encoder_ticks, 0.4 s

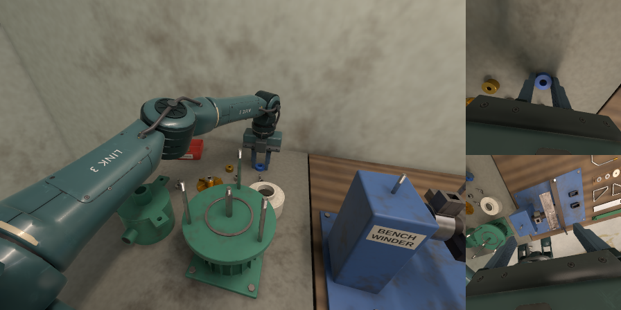R joints 152 29 -123 76 -41 107 -142, 423 -201 381, 0 0 -100, 0 -100 0, 110. L joints 94 7 -113 33 -69 81 -149, 639 140 14, 0 0 -100, 12 -99 0, 30. Torso joints 292. Base. Head 21 34. Camera 112 32 418, 77 30 -57, 36 -93 0
3774,2379,650,2908,1579,3264,434,110,3116,2124,768,2428,1260,2971,353,30,292,0,0,2048,2289,2440

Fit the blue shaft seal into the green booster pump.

3775,2380,650,2909,1579,3264,434,110,3130,2126,772,2435,1262,2984,356,0,292,0,0,2048,2289,2439
